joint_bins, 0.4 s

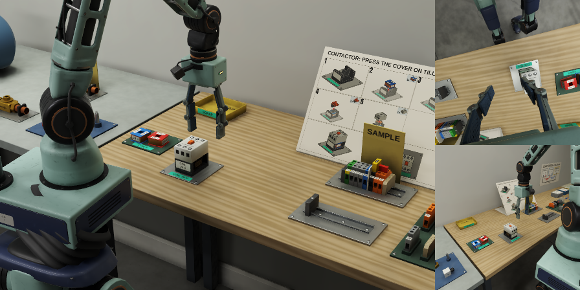R joints 47 12 27 123 -9 46 -8, 378 -142 940, 0 -1 -100, 11 99 -1, 74. Torso joints 318. Base. Camera -1058 -928 1713, 79 42 -45, 46 -89 -2

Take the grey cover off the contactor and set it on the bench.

100 151 138 124 107 115 184 136 128 128 128 128
